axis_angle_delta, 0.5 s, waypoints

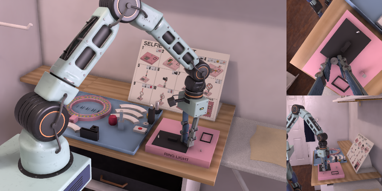R 464 -290 59, 1 0 -100, 55 84 0, 24. Base. Camera -559 -526 754, 82 34 -45, 41 -91 5

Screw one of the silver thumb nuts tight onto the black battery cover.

position: 0.0 0.0 0.0; rotation: -0.19 0.61 0.77 0.3; gripper: 3.9
base: 0.0 0.0 0.0
